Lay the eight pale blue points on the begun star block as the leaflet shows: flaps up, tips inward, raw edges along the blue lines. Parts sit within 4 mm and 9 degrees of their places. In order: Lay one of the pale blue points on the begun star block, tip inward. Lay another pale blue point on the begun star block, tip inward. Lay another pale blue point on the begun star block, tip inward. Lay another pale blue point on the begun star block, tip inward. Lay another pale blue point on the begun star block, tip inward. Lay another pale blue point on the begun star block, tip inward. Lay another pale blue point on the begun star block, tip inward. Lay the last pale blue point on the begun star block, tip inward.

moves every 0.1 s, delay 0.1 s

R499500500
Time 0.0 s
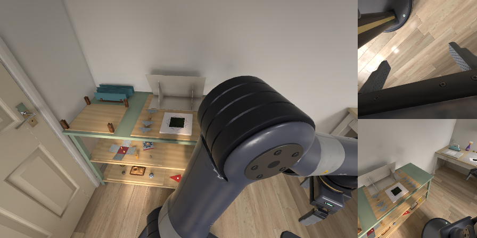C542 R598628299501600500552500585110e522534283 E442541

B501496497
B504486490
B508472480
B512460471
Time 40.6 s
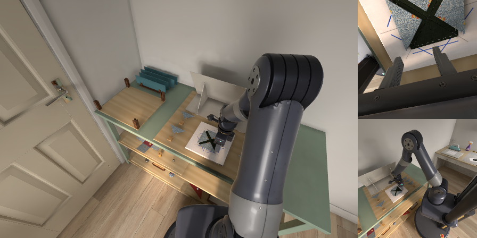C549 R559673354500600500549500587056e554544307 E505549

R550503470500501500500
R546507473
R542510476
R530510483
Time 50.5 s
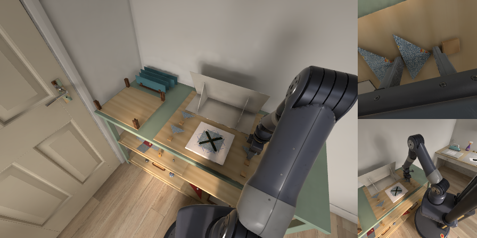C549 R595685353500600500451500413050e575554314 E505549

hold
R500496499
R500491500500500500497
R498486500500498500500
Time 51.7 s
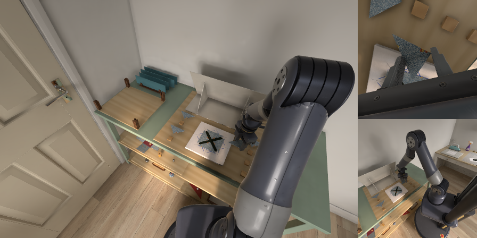C549 R574672359500600500534500406050e560546310 E505549

R463499510500455500500
R463500510500456500500
R462501510500456501500
R463504510500455501500
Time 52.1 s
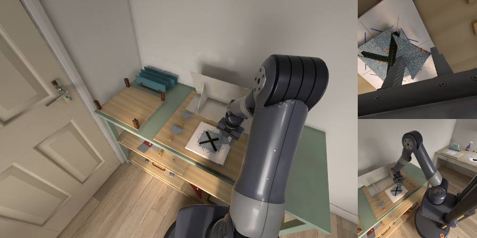C549 R558672363501600500585499448050e551547312 E505549

R463506510500455501500
R465509510500458501500
R469511508500463501500
R476511506501471501500
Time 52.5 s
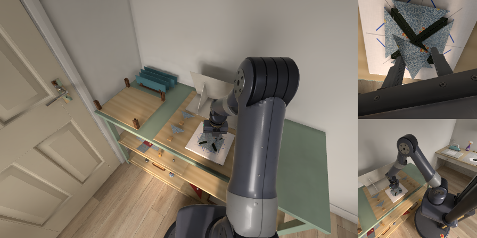C549 R543676368500600499600500508050e544550317 E505549

R484510504501480501500
R492507502500489500500
R497502500500496500500
hold
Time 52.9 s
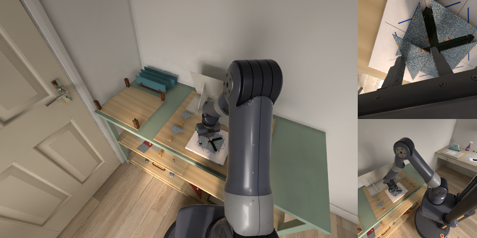C549 R538680369500600500596500527050e541553319 E505549

R501499499
hold
hold
R500504499
R500508498500499500500
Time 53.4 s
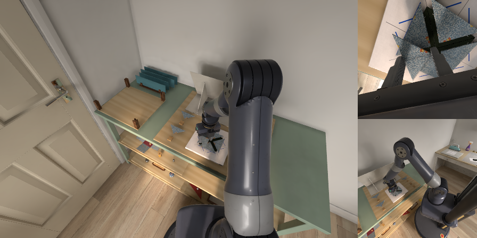C549 R538680369500600500596500527050e541553320 E505549

R501508498
R501504499
hold
R500500499
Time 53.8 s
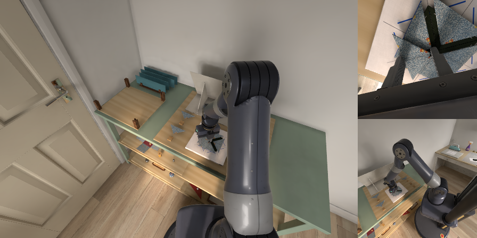C549 R538683369500600500596500528050e541554321 E505549

hold
hold
R501499499500500500507
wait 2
R500500500
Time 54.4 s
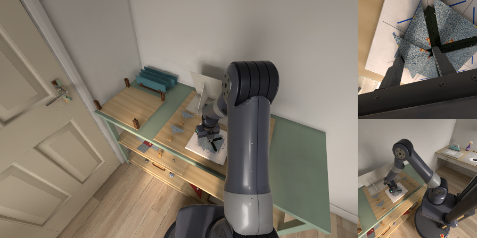C549 R538683368500600500596500528057e541554321 E505549

R500499500
R500495499
R499489500500499500500
R494485502500496500500
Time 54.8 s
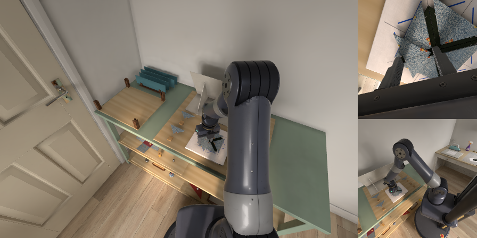C549 R537681369500600500596500529057e541553320 E505549

R486484507500492500500
R472486514500485500500
R460489520500478500500
R448494526500472501500
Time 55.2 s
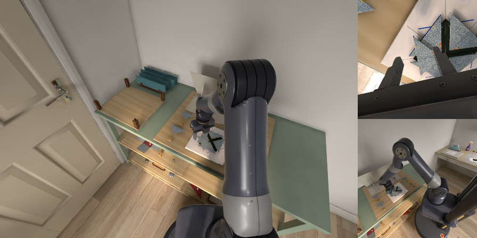C549 R526675375501600500587500549057e535553319 E505549

R443499529500469501500
R446505527500471500500
R454508523501475500500
R467508516501482501500
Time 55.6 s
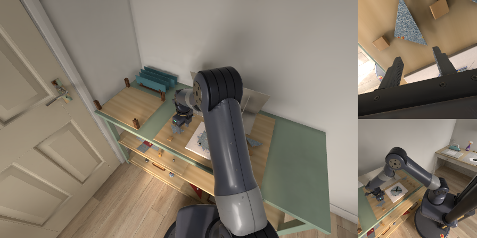C549 R503676386501600500559500580057e523563325 E505549

R480506510500489501500
R492503504500495501500
hold
hold
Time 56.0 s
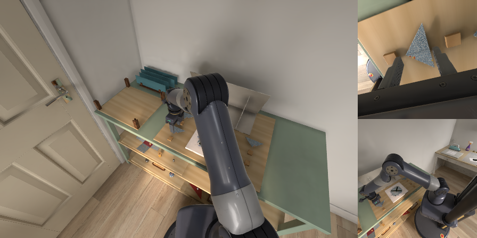C549 R497678389500600500550500586057e520566327 E505549

hold
hold
R501506499500499500500
R502512498500498500500
R502513498
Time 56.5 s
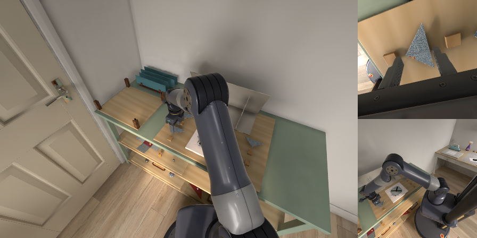C549 R497680389500600500550500587057e520568328 E505549

R501510499
R500506499
R501503499
R501501499
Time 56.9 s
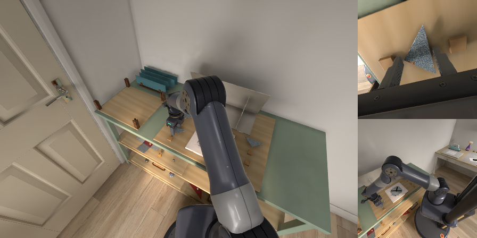C549 R497684388500600500549500587057e519570329 E505549

R501500499
hold
hold
R501499499500500500491
hold
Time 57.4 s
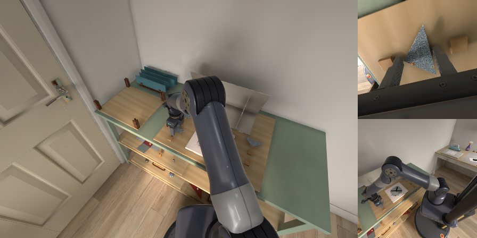C549 R498685388500600500549500587055e519570329 E505549

hold
hold
R501496499501500500497
R501490499
R503485498500498500500
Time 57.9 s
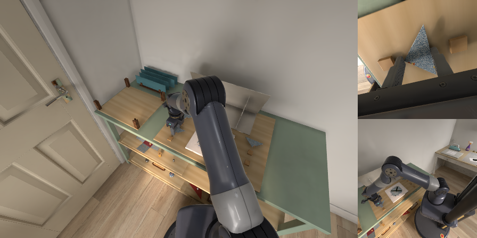C549 R498684388500600500549500587050e519569328 E505549

R509481497500495500500
R519481496500491500500
R531482494500486500500
R541486491500481500500
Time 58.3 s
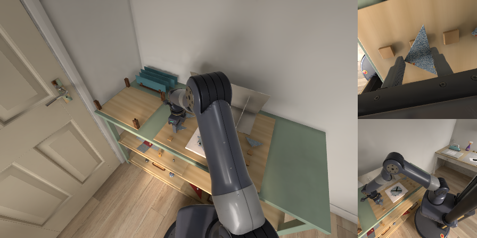C549 R503676387500600500540500592050e524562325 E505549

R549490489500477501500
R552496488500474501500
R554502488500473500500
R550507489500475499500
